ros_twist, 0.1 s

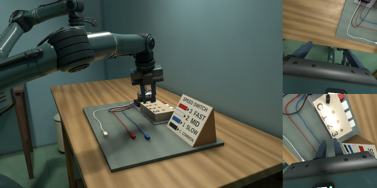R 610 -96 107, 15 14 -98, 95 -30 10, 24. L 420 254 256, 0 0 -100, 0 -100 0, 110. Base. Camera 284 -840 354, 35 90 -27, 93 -38 -3

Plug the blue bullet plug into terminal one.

right_twist: {linear: {x: -0.048, y: -0.094, z: -0.006}, angular: {x: -0.65, y: 0.20, z: 0.19}}
right_gripper: {position: 0.024}
left_twist: {linear: {x: 0.000, y: 0.000, z: 0.000}, angular: {x: 0.00, y: 0.00, z: 0.00}}
left_gripper: {position: 0.110}
cmd_vel: {linear: {x: 0.000, y: 0.000}, angular: {z: 0.00}}
